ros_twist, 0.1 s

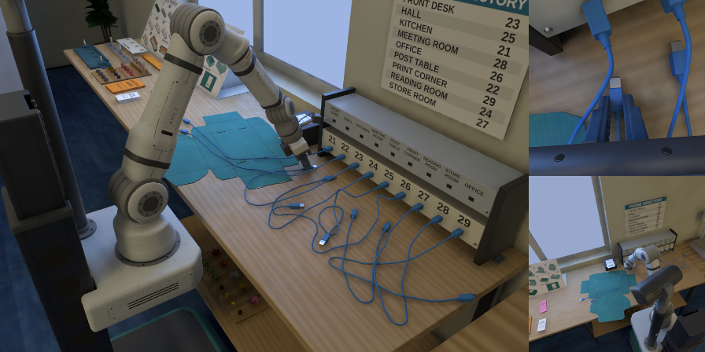R 602 44 17, 40 -12 -91, -28 -96 0, 14. Base. Camera -147 -878 745, 45 71 -55, 84 -54 0

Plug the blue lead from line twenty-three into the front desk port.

twist: {linear: {x: -0.026, y: 0.011, z: 0.092}, angular: {x: 0.00, y: 0.00, z: 0.09}}
gripper: {position: 0.000}
cmd_vel: {linear: {x: 0.000, y: 0.000}, angular: {z: 0.00}}
